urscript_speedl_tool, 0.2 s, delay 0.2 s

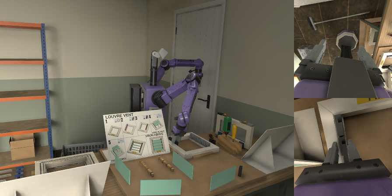R 223 634 1482, -17 93 33, 90 0 44, 29. L 508 336 2184, 0 100 0, 14 0 -99, 94. Base. Camera 708, 1 22 98, 100 -3 0

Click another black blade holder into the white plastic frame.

speedl(in_tool([-0.022, 0.197, -0.083, 0.02, -0.25, -0.04]), a=5) # right
rq_move(158) # right
speedl(in_tool([0.000, 0.000, 0.000, 0.00, 0.00, 0.00]), a=5) # left
rq_move(0) # left
set_base([0.000, 0.000, 0.00])
